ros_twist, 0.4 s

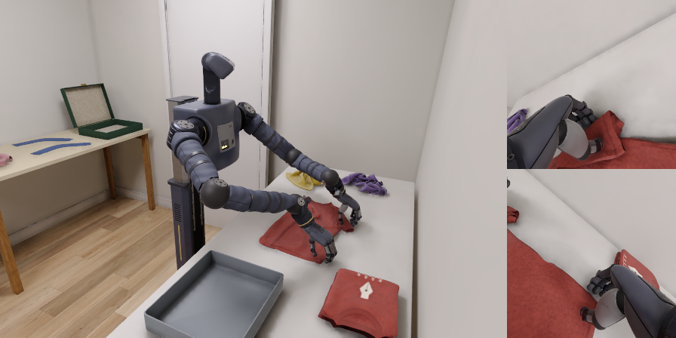R 614 -136 17, 3 1 -100, 100 7 3, 32, tips 15 23 124, 21 70 125, 4 70 125, -12 71 122, -28 73 109. L 643 147 18, -5 -2 -100, -90 -43 5, 32, tips 15 -24 124, 21 -70 125, 4 -71 125, -13 -70 121, -28 -73 109. Base. Camera 858 -1148 742, -43 82 -36, 88 47 2

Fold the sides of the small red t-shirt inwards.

right_twist: {linear: {x: -0.006, y: -0.001, z: -0.002}, angular: {x: 0.00, y: 0.00, z: 0.00}}
right_gripper: {position: 0.022}
right_thumb: {thumb_x: 0.000, thumb_y: 0.012, thumb_z: 0.000}
right_index: {index_x: 0.001, index_y: -0.011, index_z: -0.001}
right_middle: {middle_x: -0.001, middle_y: -0.017, middle_z: 0.001}
right_ring: {ring_x: 0.000, ring_y: -0.015, ring_z: 0.000}
right_little: {little_x: 0.000, little_y: -0.015, little_z: 0.000}
left_twist: {linear: {x: -0.006, y: -0.001, z: 0.000}, angular: {x: 0.00, y: -0.02, z: 0.00}}
left_gripper: {position: 0.021}
left_thumb: {thumb_x: 0.000, thumb_y: -0.014, thumb_z: 0.001}
left_index: {index_x: 0.000, index_y: 0.015, index_z: 0.000}
left_middle: {middle_x: 0.001, middle_y: 0.016, middle_z: 0.000}
left_ring: {ring_x: 0.000, ring_y: 0.010, ring_z: 0.000}
left_little: {little_x: 0.001, little_y: 0.013, little_z: -0.001}
cmd_vel: {linear: {x: 0.000, y: 0.000}, angular: {z: 0.000}}
